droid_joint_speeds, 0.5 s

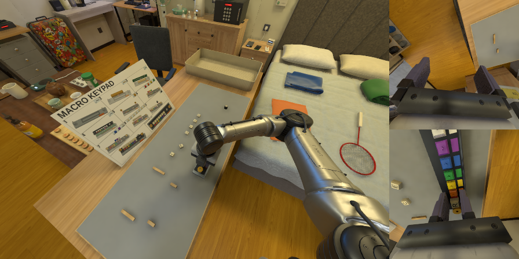R joints 67 47 -73 131 78 -100 138, 383 -173 68, 0 0 -100, -85 -53 0, 25. L joints 159 74 -129 117 118 -108 41, 351 407 337, 0 0 -100, 0 -100 0, 94. Torso joints 281. Base. Head -30 54. Camera 223 -36 570, 51 -29 -81, -50 -87 0

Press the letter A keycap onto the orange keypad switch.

[0.08, 0.01, 0.07, -0.07, 0.11, -0.05, -0.07, 0.73, 0.00, 0.00, 0.00, 0.00, 0.00, 0.00, 0.00, 0.00, 0.001, 0.000, 0.000, 0.000, 0.00, 0.00]
